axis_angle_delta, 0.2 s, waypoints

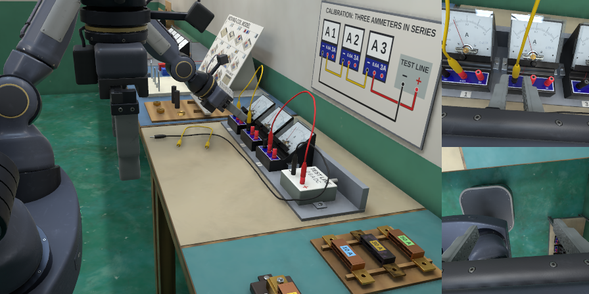R 259 -281 283, 0 0 -100, 0 -100 0, 110. L 616 312 88, 77 0 -64, 1 -100 1, 20. Base. Camera 234 -734 479, 27 87 -40, 96 -28 3

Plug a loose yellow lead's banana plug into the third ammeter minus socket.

right position: 0.0 0.0 0.0
left position: -2.4 -0.1 1.9; rotation: -0.49 0.72 0.49 6.3
base: 0.0 0.0 0.0
